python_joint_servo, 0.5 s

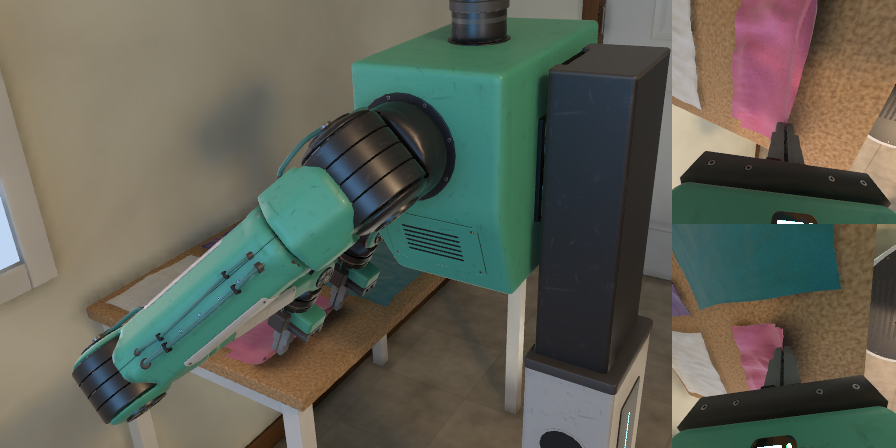R joints 45 34 -92 125 22 -90 2, 400 -88 32, 38 0 -92, -92 0 -38, 2. L joints 46 33 -93 124 21 -91 3, 400 85 33, 40 1 -92, -92 -1 -40, 2. Torso joints 727. Base. Camera -359 859 779, 56 -71 -43, -81 -59 -8
right.servo_j([0.792, 0.593, -1.607, 2.174, 0.377, -1.573, 0.031])
right.gripper.move(0.002)
left.servo_j([0.797, 0.582, -1.617, 2.173, 0.362, -1.586, 0.050])
left.gripper.move(0.002)
torso.move(0.727)
base.move(0.000, 0.000, 0.000)

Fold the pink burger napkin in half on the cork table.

right.servo_j([0.768, 0.593, -1.665, 2.193, 0.274, -1.575, 0.083])
left.servo_j([0.762, 0.581, -1.656, 2.188, 0.269, -1.593, 0.086])
left.gripper.move(0.003)
